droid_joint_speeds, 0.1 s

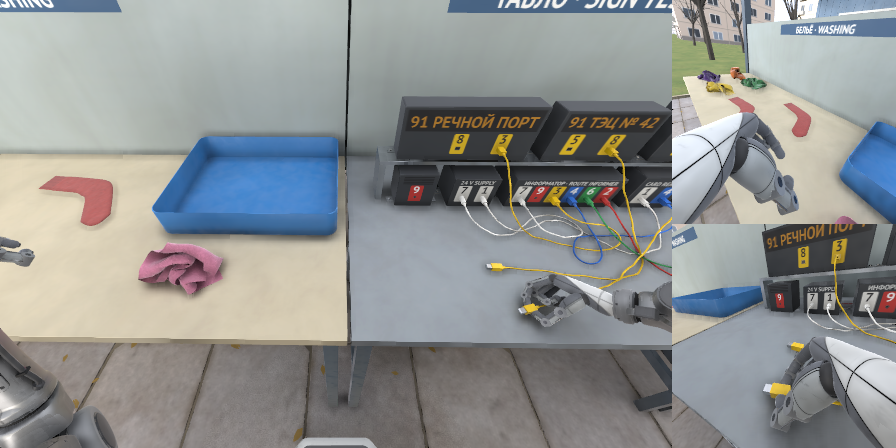R joints -17 68 2 108 108 -47 -4, 438 -447 836, -11 63 -77, 99 17 0, 4, tips 17 35 121, 20 62 123, 7 48 69, -11 45 61. L joints 11 23 44 138 23 -108 56, 447 560 1046, 58 -28 -77, -43 -90 0, 15, tips 16 -28 122, 18 -73 124, 7 -47 80, -11 -44 71. Torso joints 735. Base. Head 0 46. Camera 134 -2 1435, 69 0 -72, 0 -100 0

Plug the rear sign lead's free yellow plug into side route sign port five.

[-0.14, 0.24, 0.26, 0.18, -0.02, 0.18, 0.49, 1.00, -0.010, -0.050, 0.026, -0.012, 0.046, 0.031, 0.000, 0.000, 0.000, 0.000, 0.000, 0.000, 0.01, 0.00, -0.01, 0.00, -0.01, -0.01, 0.01, 0.85, 0.000, 0.000, 0.000, 0.000, 0.000, 0.000, 0.000, 0.000, 0.000, 0.000, 0.000, 0.000, -0.002, 0.000, 0.000, 0.00, 0.00, 0.00]
